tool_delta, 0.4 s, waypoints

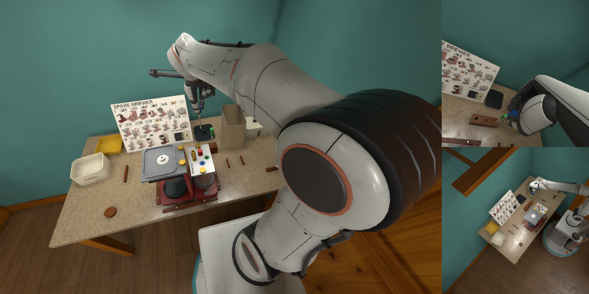R -98 431 581, -1 100 0, 7 0 100, 9, tips 22 51 177, 34 80 178, 8 82 179, -14 61 79, -31 60 72. Base. Camera 827, 0 77 64, 100 0 0

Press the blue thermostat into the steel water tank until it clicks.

R487420491501498553491t501525491i498490496m500485493r499500500l501500500
